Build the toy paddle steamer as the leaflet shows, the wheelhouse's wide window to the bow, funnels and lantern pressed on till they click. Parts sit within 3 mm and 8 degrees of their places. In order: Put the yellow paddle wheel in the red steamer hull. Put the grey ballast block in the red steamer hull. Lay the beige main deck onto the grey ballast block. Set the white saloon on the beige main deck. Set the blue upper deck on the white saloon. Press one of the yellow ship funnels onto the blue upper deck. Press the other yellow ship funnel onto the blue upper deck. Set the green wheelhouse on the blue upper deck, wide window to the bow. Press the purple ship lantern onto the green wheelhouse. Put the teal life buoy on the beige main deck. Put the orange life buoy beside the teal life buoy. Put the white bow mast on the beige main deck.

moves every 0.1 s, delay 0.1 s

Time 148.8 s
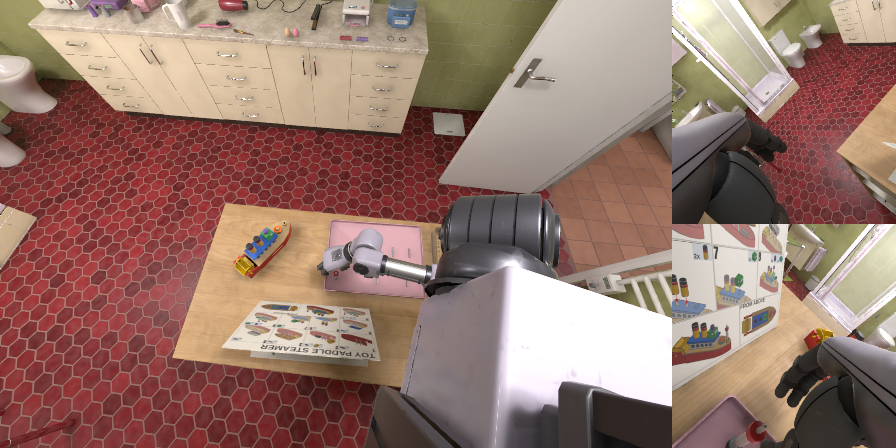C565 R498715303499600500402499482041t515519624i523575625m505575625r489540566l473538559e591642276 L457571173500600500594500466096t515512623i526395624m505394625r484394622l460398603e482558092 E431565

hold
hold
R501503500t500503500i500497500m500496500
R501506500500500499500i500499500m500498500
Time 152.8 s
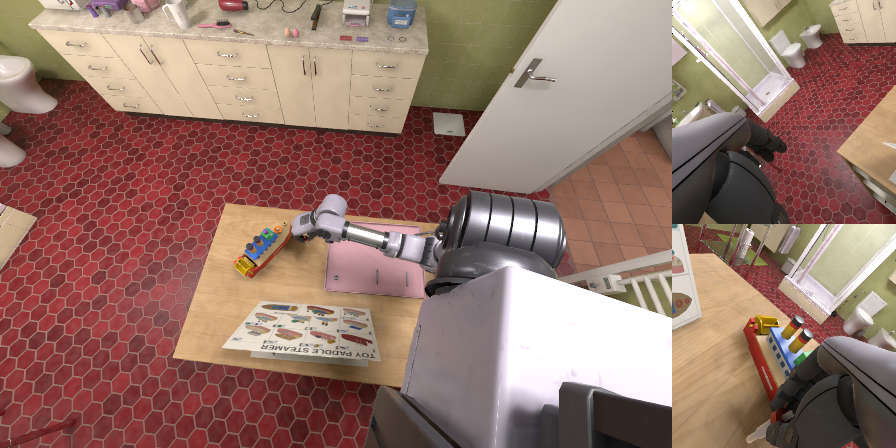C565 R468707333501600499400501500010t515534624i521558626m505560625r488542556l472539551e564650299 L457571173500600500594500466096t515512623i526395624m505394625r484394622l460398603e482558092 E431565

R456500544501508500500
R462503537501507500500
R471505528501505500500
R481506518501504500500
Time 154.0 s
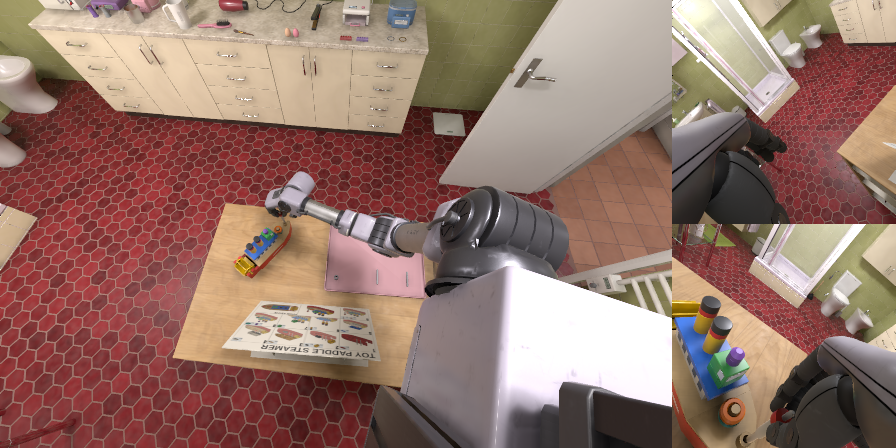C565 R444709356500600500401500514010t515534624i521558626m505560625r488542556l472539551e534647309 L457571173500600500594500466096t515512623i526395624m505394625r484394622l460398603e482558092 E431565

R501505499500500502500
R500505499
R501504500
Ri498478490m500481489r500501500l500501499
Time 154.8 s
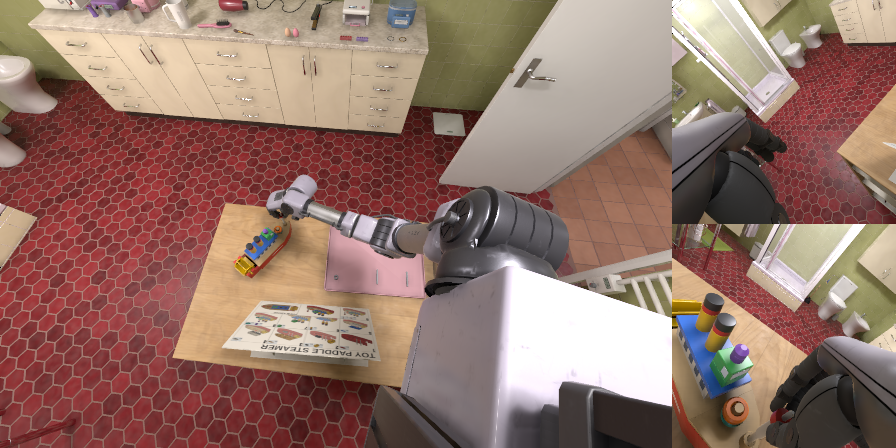C565 R444711356497600500401497514010t515534624i521558626m505560625r488543556l472540550e535647309 L457571173500600500594500466096t515512623i526395624m505394625r484394622l460398603e482558092 E431565

R500506500
R500507500
R500506500
R500504500
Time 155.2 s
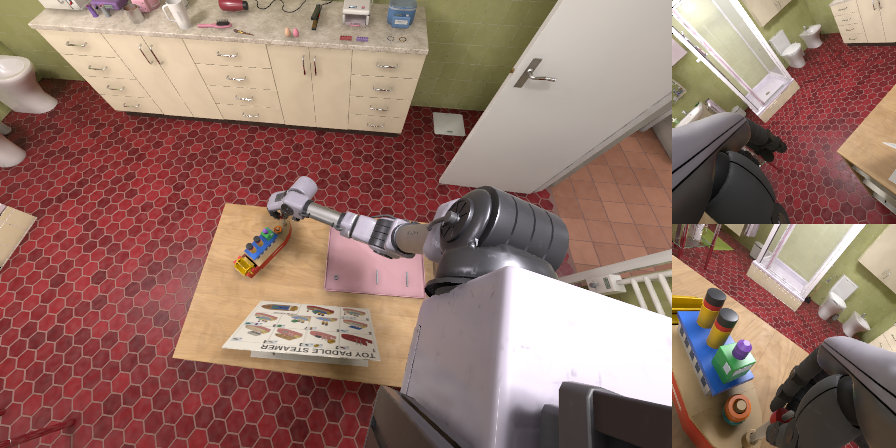C565 R444713356497600500401497514010t515534624i521558626m505560625r488543556l472540550e534647309 L457571173500600500594500466096t515512623i526395624m505394625r484394622l460398603e482558092 E431565

R500502500
hold
hold
Rt503519493i499489496m500490495
Rt500501500i500499500m500499500
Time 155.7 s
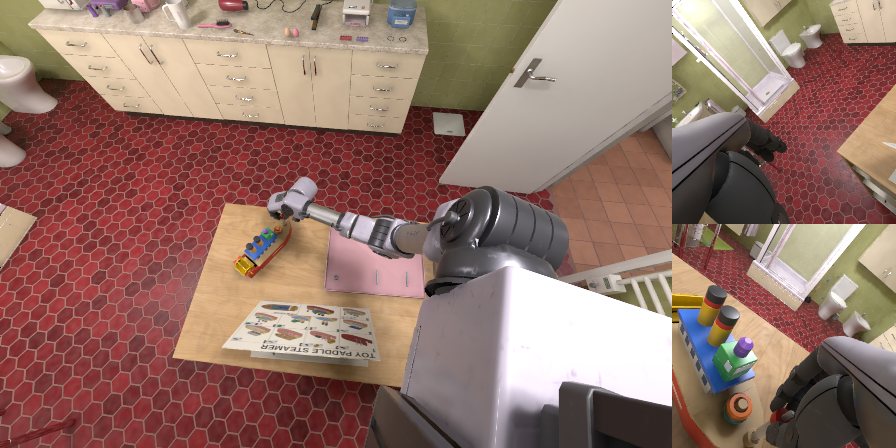C565 R444714356497600500401497514010t515534624i521558626m505560625r488543556l472540550e534647309 L457571173500600500594500466096t515512623i526395624m505394625r484394622l460398603e482558092 E431565

Rt500499500i500501500m500501500
hold
Rt500501499i500501499m500501499
Rt500500499m500501500
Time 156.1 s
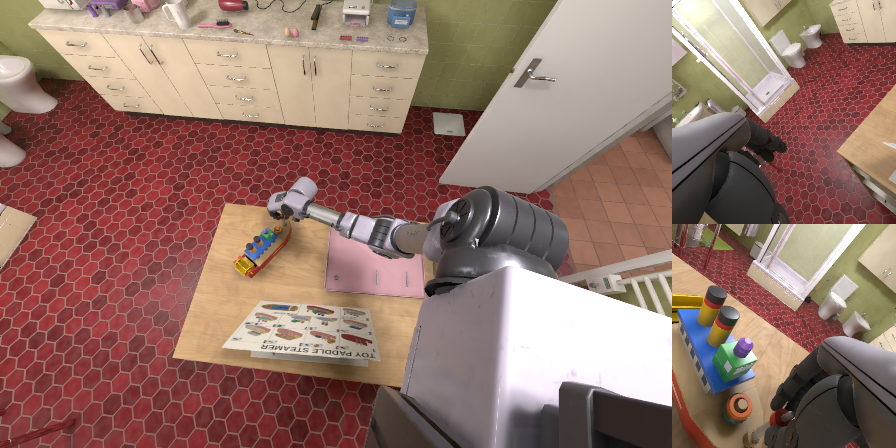C565 R444714356497600500401497514015t515531624i522560626m505561625r488543556l472540550e534647309 L457571173500600500594500466096t515512623i526395624m505394625r484394622l460398603e482558092 E431565

Rt500496500i500505500m500505500
Rt500492500i501510500m500509500r500498505l500499504
Rt500492501i501511500m500510500r500499505l501498506
Rt500495500i501506499m500505500r500499505l501498506
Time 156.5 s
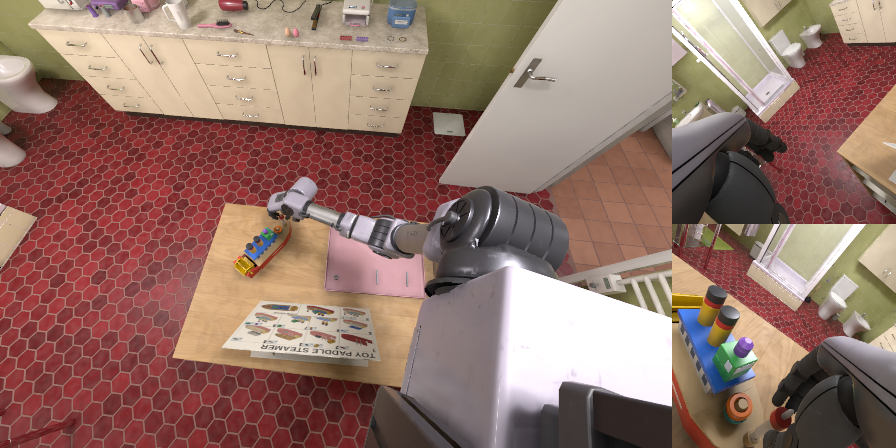C565 R444714356497600500401497514027t515525624i522568626m505568625r488541559l472539553e534647308 L457571173500600500594500466096t515512623i526395624m505394625r484394622l460398603e482558092 E431565

Ri500502500m500501500r500499505l500499504
Rm500499500r500499505l500500503
R500498500l500500502
R500495500i500499500
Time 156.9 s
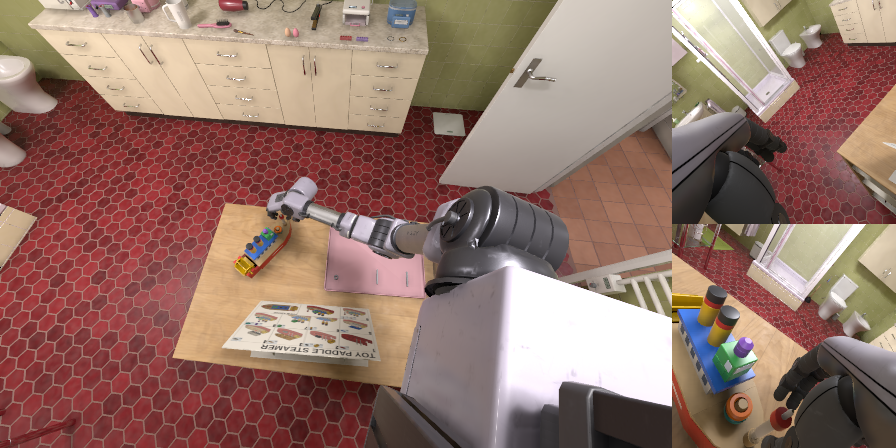C565 R444714356497600500401497514034t515522624i523572626m505571625r489540565l473538558e534647308 L457571173500600500594500466096t515512623i526395624m505394625r484394622l460398603e482558092 E431565

R501489499500500499500
R502483498
R506476496
R511471493
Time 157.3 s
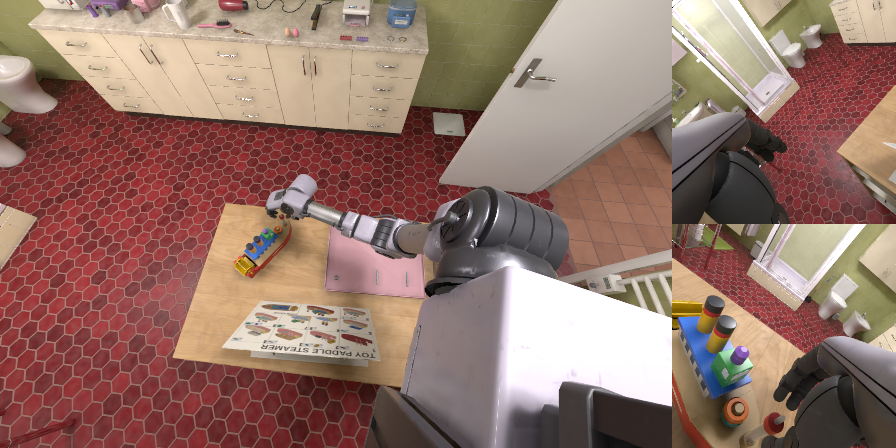C565 R445709355498600501401498514033t515522624i523571626m505571625r489540566l473538559e535648309 L457571173500600500594500466096t515512623i526395624m505394625r484394622l460398603e482558092 E431565

R517468489
R519469486
R518473486
R513481490
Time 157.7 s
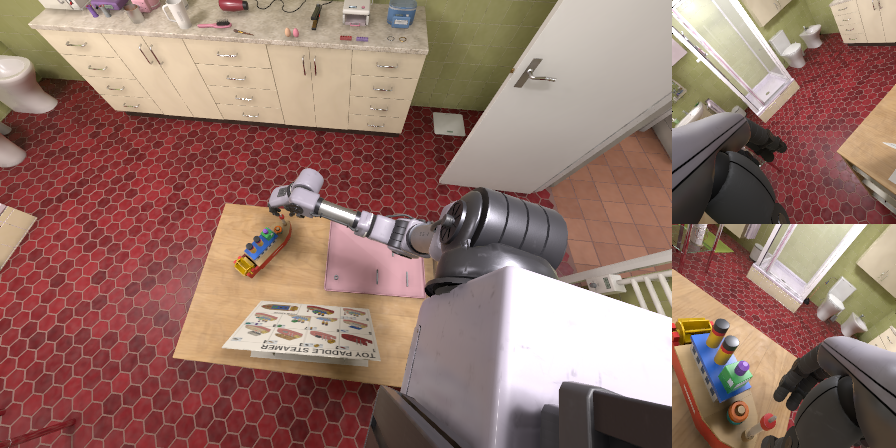C565 R452695351498600501401498514033t515522624i523571626m505571625r489540566l473538559e546648309 L457571173500600500594500466096t515512623i526395624m505394625r484394622l460398603e482558092 E431565

R507489495
hold
hold
hold
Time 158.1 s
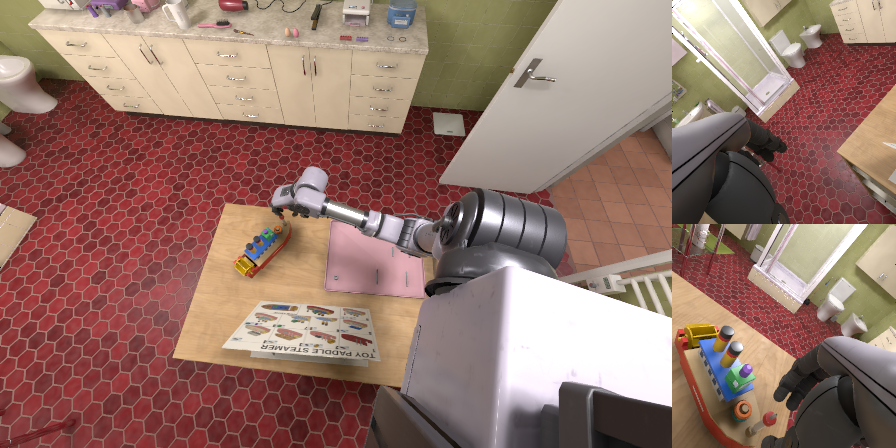C565 R455692349498600501401498514033t515522624i523571626m505571625r489540566l473538559e552648310 L457571173500600500594500466096t515512623i526395624m505394625r484394622l460398603e482558092 E431565

hold
hold
hold
hold
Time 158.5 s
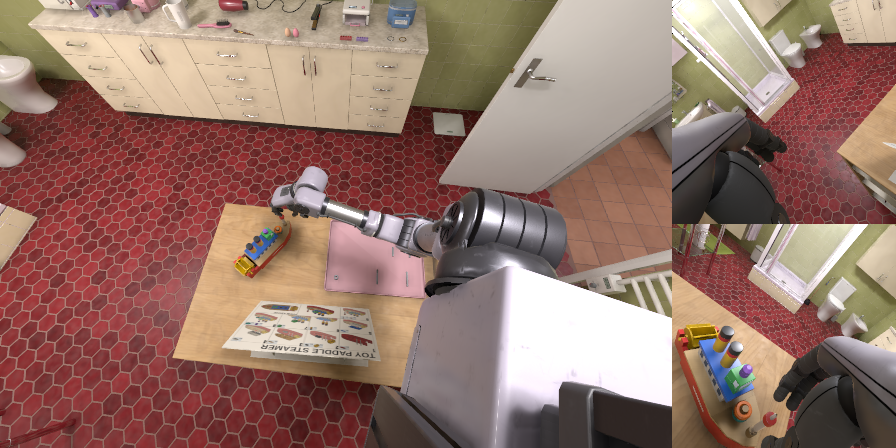C565 R455692349498600500401498514033t515522624i523571626m505571625r489540566l473538559e552648310 L457571173500600500594500466096t515512623i526395624m505394625r484394622l460398603e482558092 E431565

hold
hold
hold
hold
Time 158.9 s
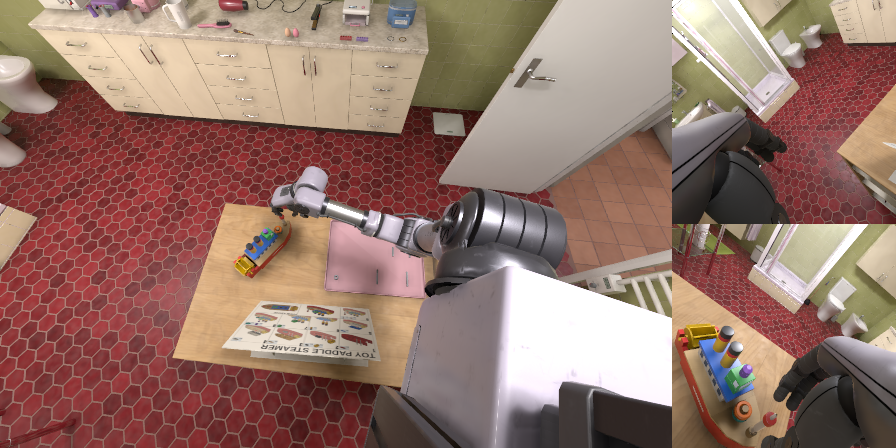C565 R454692349498600500401498514033t515522624i523571626m505571625r489540566l473538559e552648310 L457571173500600500594500466096t515512623i526395624m505394625r484394622l460398603e482558092 E431565

done
